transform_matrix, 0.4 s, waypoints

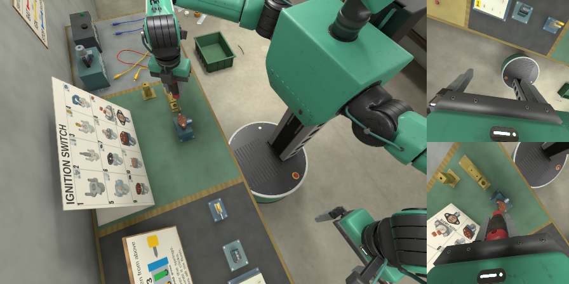R 505 -169 219, 0 0 -100, -77 64 0, 32. L 372 422 255, 0 0 -100, 0 -100 0, 110. Base. Camera 631 279 765, -24 -37 -90, -87 49 3
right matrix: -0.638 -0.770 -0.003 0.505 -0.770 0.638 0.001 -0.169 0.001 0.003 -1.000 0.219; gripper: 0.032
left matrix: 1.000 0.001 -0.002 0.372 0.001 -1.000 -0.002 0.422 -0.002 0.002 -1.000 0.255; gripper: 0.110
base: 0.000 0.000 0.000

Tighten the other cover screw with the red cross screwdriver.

right matrix: -0.850 -0.527 0.003 0.505 -0.527 0.850 -0.001 -0.170 -0.002 -0.002 -1.000 0.210; gripper: 0.007
left matrix: 1.000 0.001 -0.001 0.371 0.001 -1.000 -0.001 0.423 -0.001 0.001 -1.000 0.255
